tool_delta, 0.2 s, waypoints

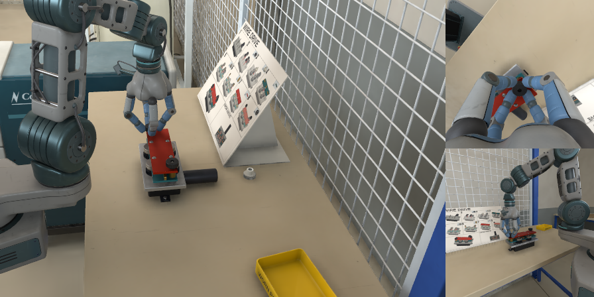R -152 660 1109, 0 100 0, 96 0 28, 22, tips 0 -21 157, 20 0 157, 0 21 157, -21 0 157. Base. Camera 773, 3 54 84, 100 -6 0

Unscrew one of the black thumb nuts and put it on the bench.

R499501500500500446485t500522488i469500481m500467480r530500482 B500500500
